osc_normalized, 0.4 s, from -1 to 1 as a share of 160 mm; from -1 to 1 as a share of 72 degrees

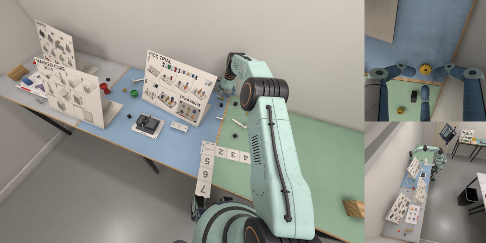R 668 12 33, -1 0 -100, 80 -60 -1, 42, tips 0 -29 133, 25 15 133, -25 14 133. Base. Head 5 59. Camera 41 216 706, 52 5 -86, 10 -100 0

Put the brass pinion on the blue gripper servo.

[-0.001, -0.003, -0.008, 0.000, 0.000, 0.000, 0.41, 0.000, 0.000, 0.000, 0.000, 0.000, 0.000, 0.000, 0.000, 0.000, 0.000, 0.000, 0.000, 0.000, 0.000]
